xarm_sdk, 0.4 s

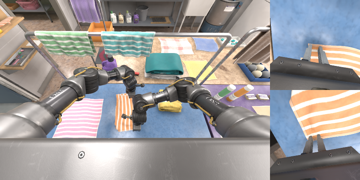R 291 -1 874, 0 10 -99, 100 -1 0, 15. L 522 12 874, 0 -11 -99, -100 1 -1, 22. Base. Head 0 58. Camera 117 0 1625, 53 0 -85, 0 -100 0
right.set_servo_cartesian([290.8, -0.9, 874.2, -180.0, -5.8, 89.4])
right.set_gripper_position(118)
left.set_servo_cartesian([522.3, 11.6, 874.1, -179.7, -6.0, -90.7])
left.set_gripper_position(166)
base.move(0.0, 0.0, 0.0)
head.move(-0.1, 58.1)

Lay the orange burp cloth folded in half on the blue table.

right.set_servo_cartesian([296.0, -1.5, 872.0, -180.0, -5.8, 89.4])
right.set_gripper_position(73)
left.set_servo_cartesian([517.8, 12.0, 871.0, -179.9, -6.0, -90.7])
left.set_gripper_position(123)
head.move(0.0, 58.0)
